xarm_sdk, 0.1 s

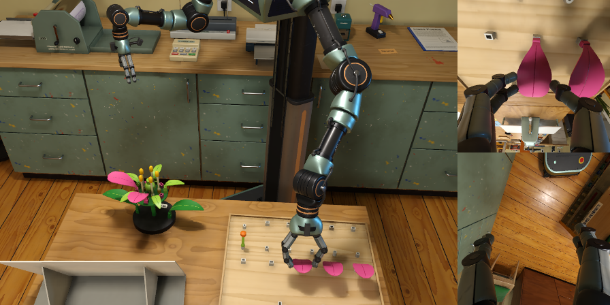R 481 -329 244, 0 0 -100, 0 100 0, 126, tips 0 -75 146, 12 74 147, -12 74 147. L 285 699 92, 19 31 -93, -86 52 0, 51, tips 0 34 146, 12 -34 147, -12 -33 147. Base. Camera 822 1311 1111, -35 -70 -62, -90 44 0
right.set_servo_cartesian([480.6, -329.3, 243.5, -180.0, -0.1, -180.0])
right.set_gripper_position(850)
right.move_thumb(0.0, -74.9, 145.6)
right.move_index(11.5, 73.6, 146.7)
right.move_middle(-11.5, 73.6, 146.7)
left.set_servo_cartesian([285.0, 698.9, 92.3, -179.9, 21.2, -121.0])
left.set_gripper_position(343)
left.move_thumb(0.0, 34.5, 145.7)
left.move_index(11.5, -34.1, 146.5)
left.move_middle(-11.5, -32.9, 146.6)
base.move(0.0, 0.0, 0.0)

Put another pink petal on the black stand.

right.set_servo_cartesian([480.4, -329.2, 243.6, -180.0, -0.2, -180.0])
left.set_servo_cartesian([286.9, 695.5, 114.5, -179.7, 20.7, -120.3])
left.set_gripper_position(242)
left.move_thumb(0.0, 28.1, 144.7)
left.move_index(11.5, -28.2, 145.8)
left.move_middle(-11.5, -29.1, 146.1)
base.move(0.0, 0.1, 0.0)
